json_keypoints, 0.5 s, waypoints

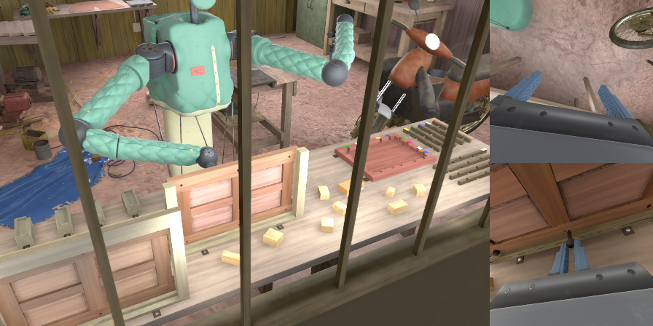R 796 -251 65, 84 -9 -54, -13 -99 -4, 12. L 247 767 283, 0 0 -100, 0 100 0, 110. Base. Camera 1906 -812 1038, -73 43 -54, 51 86 0
{"right": {"points": [695.4, -239.9, 129.4, 798.1, -234.9, 65.5, 793.8, -266.6, 64.2]}, "left": {"points": [247.2, 767.5, 402.7, 246.9, 832.3, 282.6, 246.9, 702.3, 282.7]}, "base": [0.0, 0.0, 0.000]}

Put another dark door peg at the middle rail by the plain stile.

{"right": {"points": [705.5, -228.5, 95.9, 809.9, -227.2, 35.8, 808.2, -247.1, 35.9]}, "left": {"points": [247.1, 767.4, 402.5, 246.9, 832.5, 282.5, 246.9, 702.5, 282.5]}, "base": [0.1, 0.0, 0.001]}
